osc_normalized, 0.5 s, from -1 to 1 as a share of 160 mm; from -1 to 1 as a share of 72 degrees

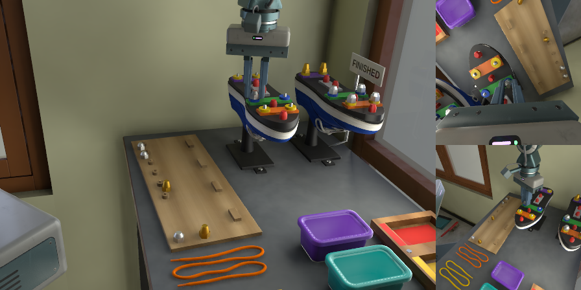R 604 -162 954, 1 0 -100, -42 91 -1, 15. Base. Camera -107 -527 1229, 76 47 -44, 54 -84 3

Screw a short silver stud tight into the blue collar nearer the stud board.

[0.000, 0.000, 0.000, -0.001, -0.001, -0.043, 0.99, 0.000, 0.000, 0.000]
